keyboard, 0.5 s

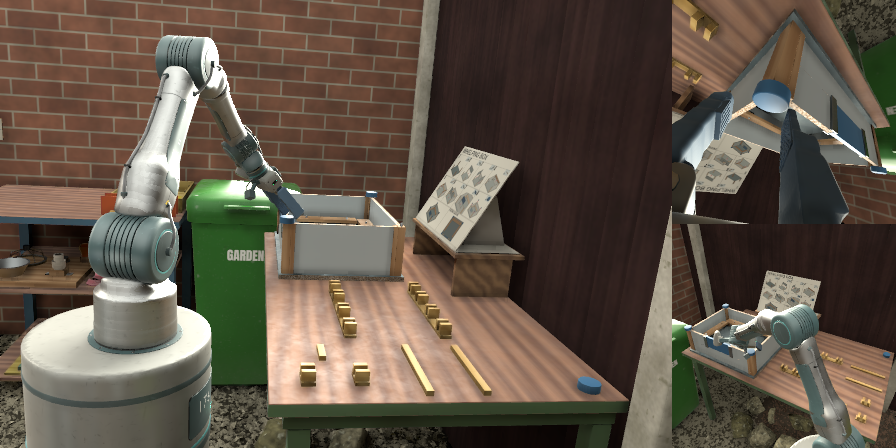R -125 349 1628, 51 77 39, -61 1 79, 61. Base. Camera 1312, 2 23 97, 100 -7 0

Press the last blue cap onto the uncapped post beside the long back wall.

> d58 r17 s54 k3 e2 j4
